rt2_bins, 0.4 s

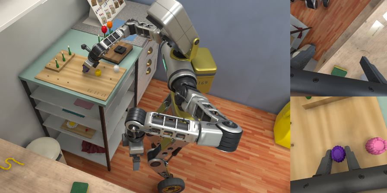R 532 -291 33, 45 -24 -86, -46 -89 0, 31. L 291 431 234, 0 0 -100, 0 100 0, 110. Base. Camera 342 889 1056, -11 -67 -74, -99 11 5

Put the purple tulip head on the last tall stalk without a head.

0 122 120 154 128 128 127 192 128 128 128 128 128 128 0 128 128 128
